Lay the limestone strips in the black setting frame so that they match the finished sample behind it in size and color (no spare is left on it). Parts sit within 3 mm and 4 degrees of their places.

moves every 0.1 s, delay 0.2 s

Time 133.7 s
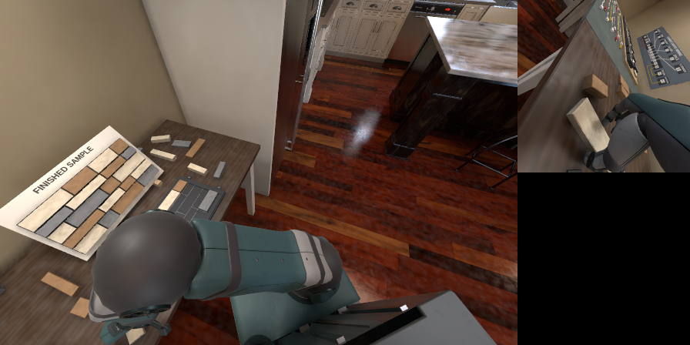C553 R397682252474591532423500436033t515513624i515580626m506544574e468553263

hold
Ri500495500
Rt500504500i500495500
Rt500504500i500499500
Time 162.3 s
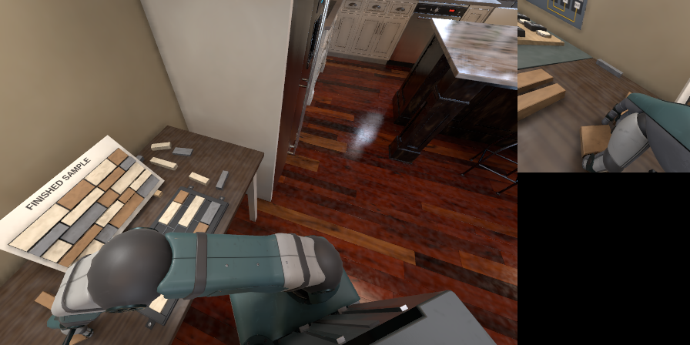C553 R363683244494596474402500520039t515510624i515584626m507544574e455569265

R500499498512485499500t500503500i500497500
R500499498512484500500t500501500i500499500
R500500497511484501500t500502500i500497500
R501500497511484501500i500499500
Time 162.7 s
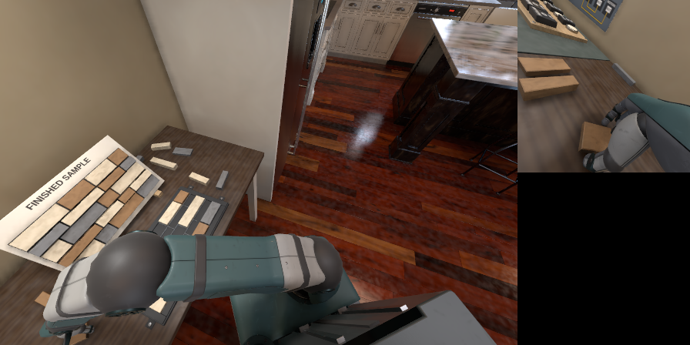C553 R363682244500600490400500498036t515512624i515582626m507544574e455570264

R500500498511484502500t500499500
R500500498511484503500t500501500i500499500
R501500498510485503500t501500500
R502500498509487503500t500501500
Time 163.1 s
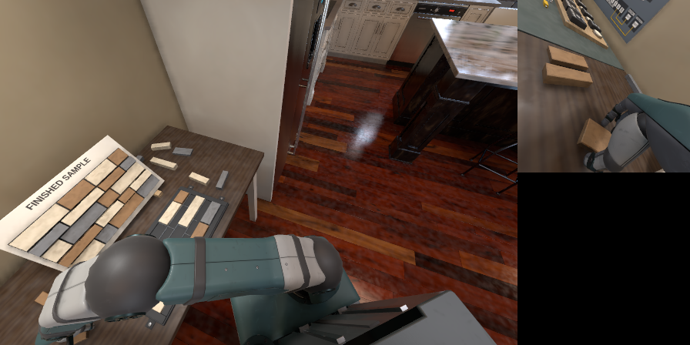C553 R363682244498600507403500474035t515513624i515581626m507544574e455570263

R502500498508489503500t500501500
R501500499505493502500
hold
hold
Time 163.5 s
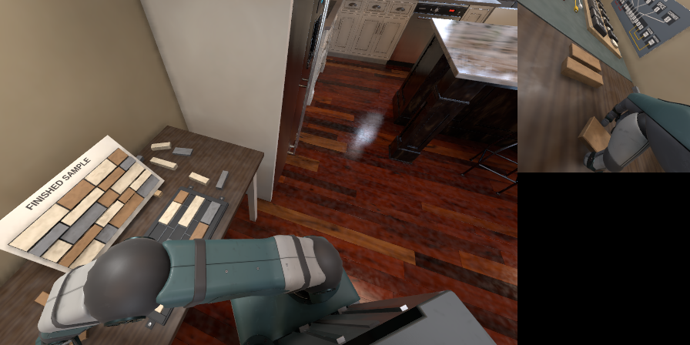C553 R363683243492598518410500457033t515513624i515580626m507544574e455570262

hold
hold
hold
R500500501
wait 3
Rt500505500i500495500
hold
Ri500494500
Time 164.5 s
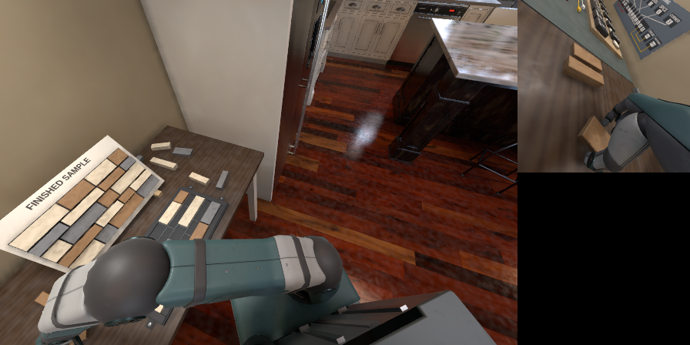C553 R363683244491598519410500456033t515514624i515580626m507544574e455570262

Rt500504500i500494500
Rt500504500i500494500
Rt500499500i500498500
Rt501506499i501492498m500500499
Rt501514497i502485496m500500497
Rt501519496i502482495
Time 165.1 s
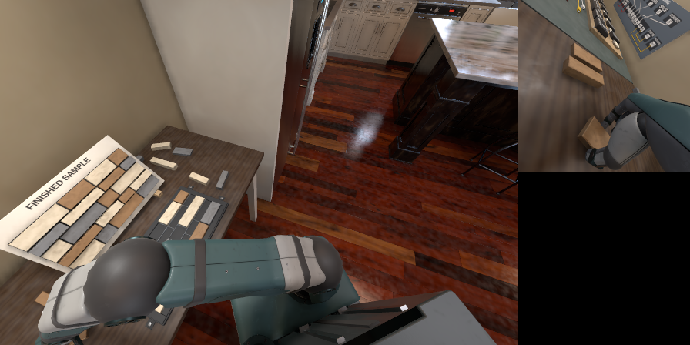C553 R363682244491598519410500456025t515518625i515573626m507544574e455570262

Rt501519496m500500497
Rt501519496i502482496m500500497
Rm500500497
R500494500m500500497
R501485500
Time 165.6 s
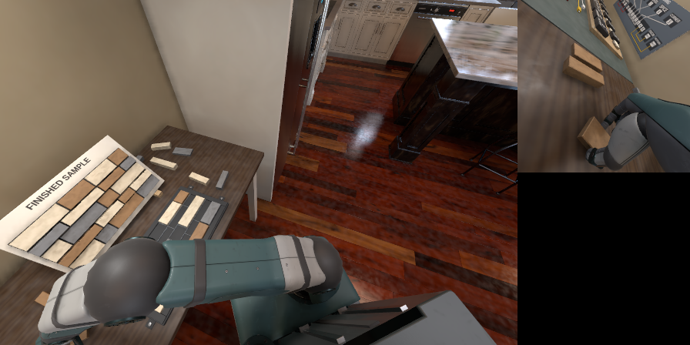C553 R363683244491598519410500456023t515520624i515571625m507544569e455570262

R503472503500501500500m500500497
R507461509499502500500
R514462519499505500500m500500497
R523472531498508499500
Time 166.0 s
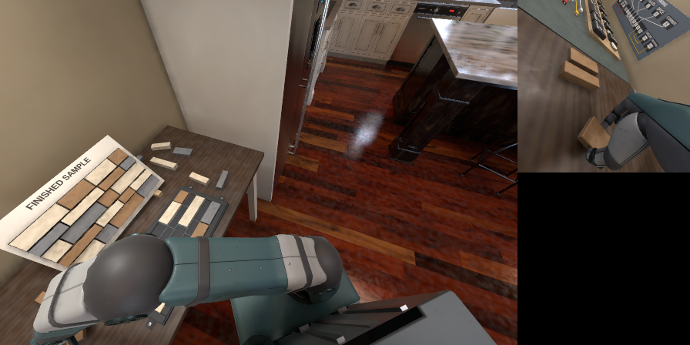C553 R363677244491598519410500457023t515520624i515571625m507544566e458566262

R529484539497510498500
R532494543497511498500m500501499
R533499545497512499500
R533500545497512499500
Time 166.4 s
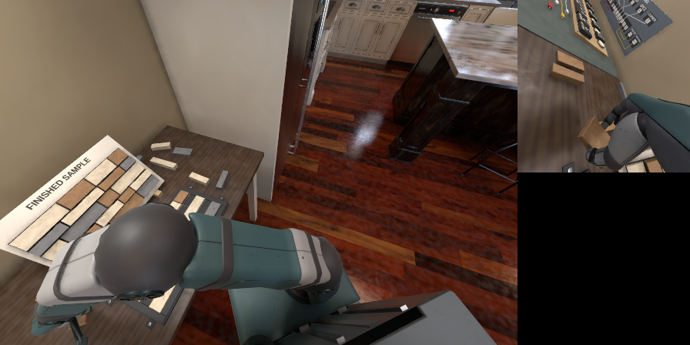C553 R372665255494598516406500466023t515520624i515571625m507544563e467554268

R533500545497512499500
R533500546497513499500
R532500546497513499500
R533499546497514499500
